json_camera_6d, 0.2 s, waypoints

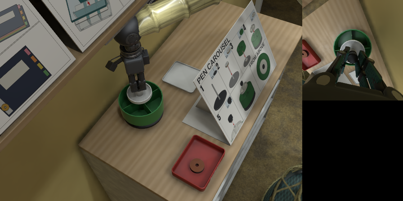R -46 -60 1059, 8 58 81, -20 -79 58, 27. Camera 1001, -9 -57 -81
{"arm": {"position": [-0.046, -0.060, 1.059], "rotation": [-0.976, 0.211, -0.049, -0.199, -0.787, 0.584], "gripper": 0.027}}

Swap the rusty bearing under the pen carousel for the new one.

{"arm": {"position": [-0.046, -0.060, 1.059], "rotation": [-0.958, -0.176, 0.227, 0.274, -0.799, 0.535], "gripper": 0.019}}
